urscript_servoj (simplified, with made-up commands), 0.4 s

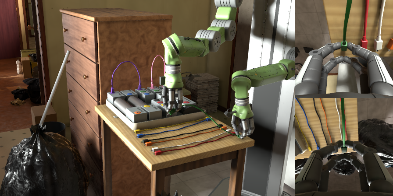R joints 1 15 52 33 43 -124 -10, 600 -202 187, 0 0 -100, 61 79 0, 2, tips 19 -8 146, 18 10 146, -18 5 146, -18 -5 145. L joints -37 -29 64 46 36 -110 129, 321 11 26, -13 9 -99, -55 -83 0, 9, tips 18 13 146, 18 -12 146, -18 -6 144, -18 6 144. Torso joints 812. Base. Camera 1674 410 636, -78 -54 -31, -56 83 0
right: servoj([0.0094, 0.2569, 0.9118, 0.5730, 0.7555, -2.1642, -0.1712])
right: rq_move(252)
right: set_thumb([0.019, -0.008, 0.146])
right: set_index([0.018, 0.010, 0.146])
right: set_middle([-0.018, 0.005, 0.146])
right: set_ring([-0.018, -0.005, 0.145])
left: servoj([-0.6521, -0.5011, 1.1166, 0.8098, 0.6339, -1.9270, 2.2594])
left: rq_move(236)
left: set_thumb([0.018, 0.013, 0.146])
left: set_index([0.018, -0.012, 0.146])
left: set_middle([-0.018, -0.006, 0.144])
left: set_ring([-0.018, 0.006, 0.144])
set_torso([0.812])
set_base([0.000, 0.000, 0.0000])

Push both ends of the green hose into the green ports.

right: rq_move(255)
right: set_thumb([0.019, 0.010, 0.137])
right: set_index([0.018, -0.016, 0.132])
right: set_middle([-0.018, -0.019, 0.132])
right: set_ring([-0.018, 0.018, 0.131])
left: servoj([-0.6520, -0.4998, 1.1166, 0.8090, 0.6341, -1.9275, 2.2598])
left: rq_move(255)
left: set_thumb([0.018, 0.012, 0.146])
left: set_index([0.018, -0.011, 0.145])
left: set_ring([-0.018, 0.006, 0.143])
set_base([0.000, 0.000, 0.0001])
